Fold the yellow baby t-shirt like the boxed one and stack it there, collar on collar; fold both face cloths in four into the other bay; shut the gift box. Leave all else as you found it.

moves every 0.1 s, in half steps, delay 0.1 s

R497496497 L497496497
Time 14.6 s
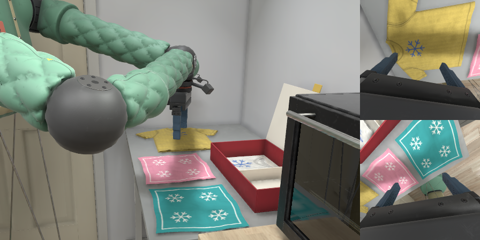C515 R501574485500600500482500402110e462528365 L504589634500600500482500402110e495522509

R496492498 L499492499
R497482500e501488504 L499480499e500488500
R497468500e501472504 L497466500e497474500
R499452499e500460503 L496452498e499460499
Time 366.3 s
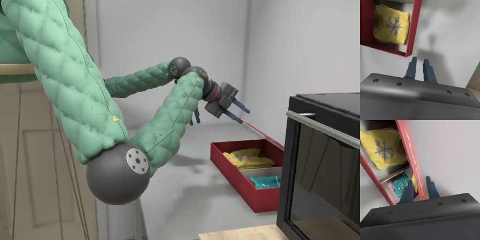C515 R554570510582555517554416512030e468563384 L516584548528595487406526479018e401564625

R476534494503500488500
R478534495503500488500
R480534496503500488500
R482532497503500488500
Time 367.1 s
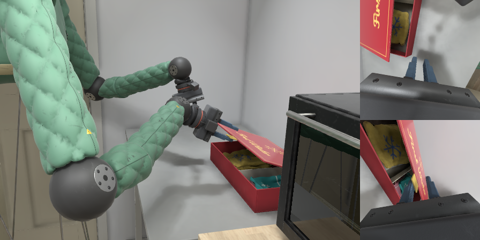C515 R547584509590540519539409509030e454568380 L516584548528595487406526479018e401564625

R488528497501500492500
R490528498501500492500e488504502
R492526499502500490500e490504502
R492528499502500490500
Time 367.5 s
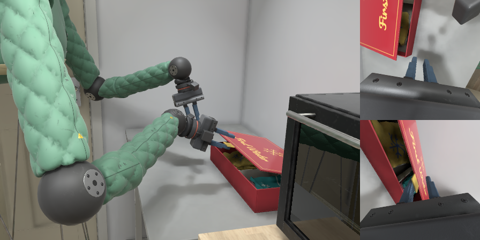C515 R545591508592534519533406508030e450569380 L516584548529595487406526479018e401564625

R492526499503500493500
R492524499502500494500
R494520500500500496500
R494520500500500496500
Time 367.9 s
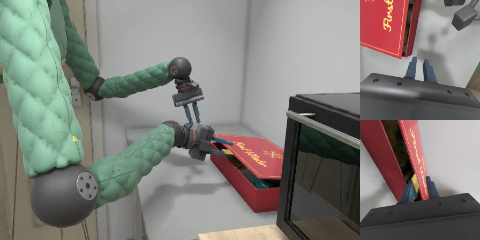C515 R544597508594529520528404506030e446570380 L516584548528595487406526479018e401564625

R496520498502500496500
R496520498502500496500
R496518498500500496500
R498516499
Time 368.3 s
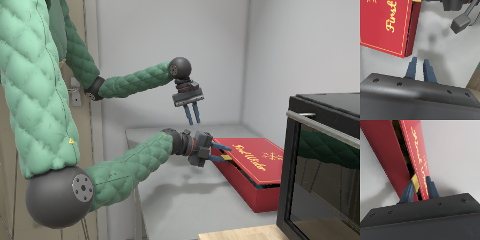C515 R544602508594526520526404506030e444572381 L516584548528595487406526479018e401564624

R498514499501500498500
R498512499502500496500
R498508499
R498506499
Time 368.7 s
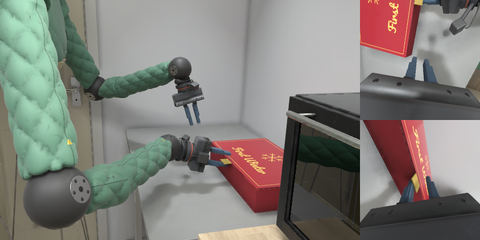C515 R543605508595524520524403505030e443572382 L516584548528595487406526479018e401564624

hold
hold
hold
R492496499 L496498498503498499540
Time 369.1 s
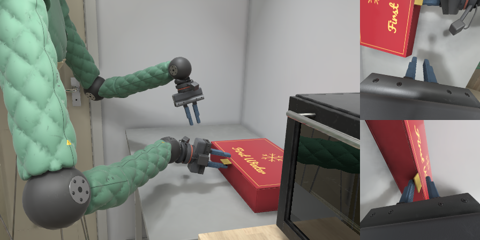C515 R544606508595524520524403505030e443572382 L516584548528595487406526479018e401564624

R484494498 L496496498503498499540
R474492494499500502500 L493494495503498499540
R471490492498500504500e498496490 L494494493502496501527
R469490491498500504500e498496488 L492496492502496501500
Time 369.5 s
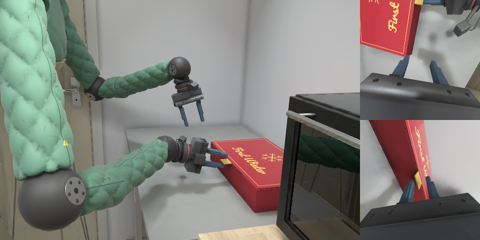C515 R539605507595526520525403506030e441572380 L516584547529595490406526478060e401564624

R467490491500500504500e494496489 L494496493503496499500
R469488491500500504500e491498490 L492494492501496498500
R471486492498500504500e493496491 L490492492501496498500
R472484490498500506500e496494488 L490494492503494499500
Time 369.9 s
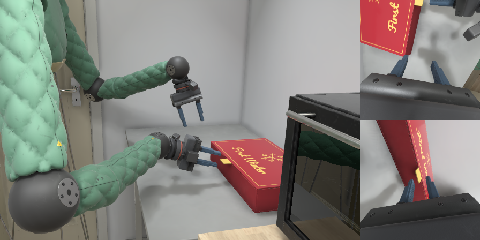C515 R533603505594529520528404506030e439571376 L514583545530595492407527475060e401565622

R475484487499500508500 L490494492503494499500
R476482484500498511500 L489494491502494501500
R478480480498496514500 L489492489503494499500
R477478477498496516500 L489492489503494499500
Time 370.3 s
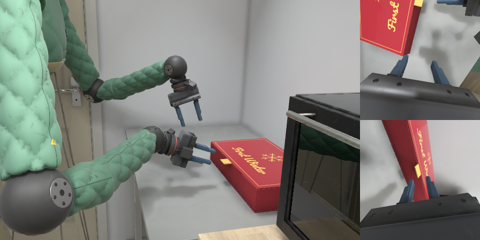C515 R528599501591537521536407508030e438568371 L513582543531595495408528471060e401566620

R478476474499496519500 L489492489503494499500
R479474472500494522500 L491492490501494498500
R480472470499494523500 L489492489501494498500
R478472469499494523500 L489492491502494501500
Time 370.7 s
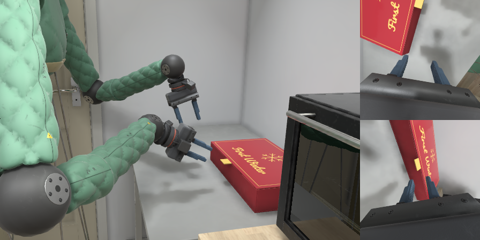C515 R524595495583550524549414510030e441562362 L511581541532595497410529468060e401567618

R481472468499492523500 L490492492503494499500
R483472469499492523500 L490494492503496499500
R483472467499494523500 L490494492503496499500
R483474469499494523500 L492494494502494501500
